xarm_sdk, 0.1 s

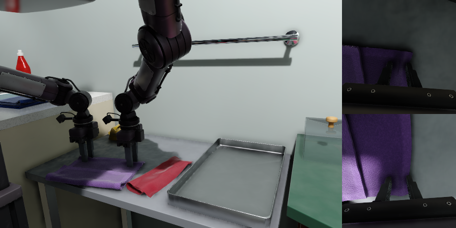R 407 64 736, 0 1 -100, 98 17 0, 32. L 378 242 735, 0 0 -100, 99 17 0, 29. Base. Camera -257 -432 1104, 86 44 -25, 44 -90 -4
right.set_servo_cartesian([406.6, 63.8, 735.5, 180.0, -0.3, 100.0])
right.set_gripper_position(245)
left.set_servo_cartesian([377.6, 241.9, 735.5, -180.0, -0.1, 99.8])
left.set_gripper_position(221)
base.move(0.0, 0.0, 0.0)

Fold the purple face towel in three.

right.set_servo_cartesian([406.2, 63.3, 733.8, 180.0, -0.3, 100.0])
right.set_gripper_position(233)
left.set_servo_cartesian([377.5, 242.3, 733.1, -179.9, -0.1, 99.8])
left.set_gripper_position(208)
base.move(0.1, 0.0, 0.0)
